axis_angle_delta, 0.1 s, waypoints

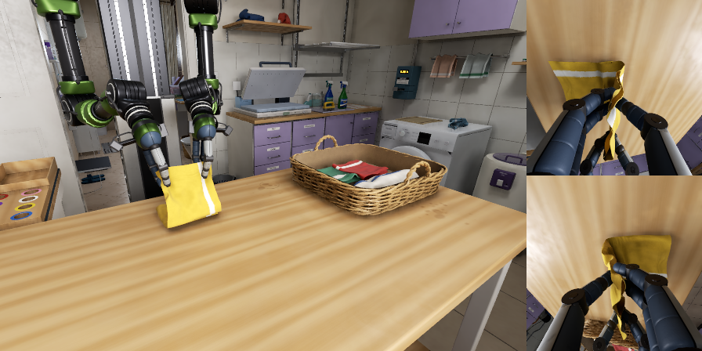R 521 -72 1006, 22 19 -96, -97 0 -22, 0, tips 0 -5 147, 12 7 148, -12 6 148. L 517 30 1007, 22 -16 -96, 97 0 23, 0, tips 0 6 147, 12 -5 148, -12 -5 147. Base. Camera 1187 -195 1263, -79 49 -36, 53 85 0

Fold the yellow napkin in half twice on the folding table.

right position: -1.9 0.0 -1.1; rotation: 0.00 -1.00 0.00 6.9; gripper: 0.0; thumb: 0.0 1.9 -1.0; index: 0.0 -1.6 -0.8; middle: 0.0 -1.5 -0.7
left position: -2.1 0.0 -1.2; rotation: 0.00 -1.00 0.00 7.0; thumb: 0.0 -1.9 -1.0; index: 0.0 1.7 -0.8; middle: 0.0 1.4 -0.7
base: 0.1 0.0 0.0
